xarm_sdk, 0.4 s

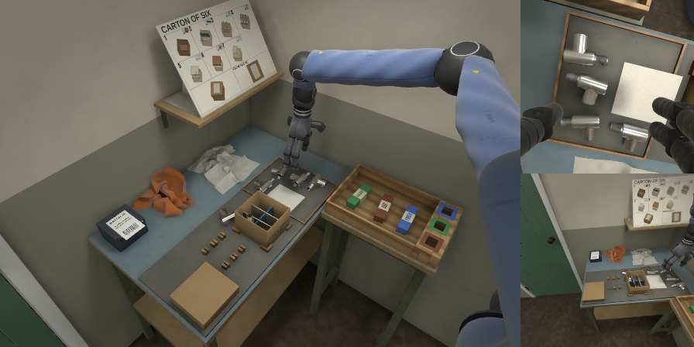R 871 -528 174, -1 1 -100, -43 90 2, 100, tips 0 -62 177, 15 60 178, -15 60 178. Base. Camera 147 194 988, 60 -45 -67, -60 -80 0
arm.set_servo_cartesian([871.5, -528.0, 173.7, 179.1, -0.4, -154.8])
arm.set_gripper_position(557)
arm.move_thumb(0.0, -62.0, 176.7)
arm.move_index(15.2, 60.4, 178.1)
arm.move_middle(-15.2, 60.5, 178.0)
base.move(0.0, 0.0, 0.0)

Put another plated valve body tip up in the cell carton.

arm.set_servo_cartesian([881.3, -570.7, 100.4, 179.9, -0.4, -170.5])
arm.set_gripper_position(561)
arm.move_thumb(0.0, -62.2, 176.7)
arm.move_index(15.2, 60.8, 178.0)
arm.move_middle(-15.2, 60.9, 178.0)
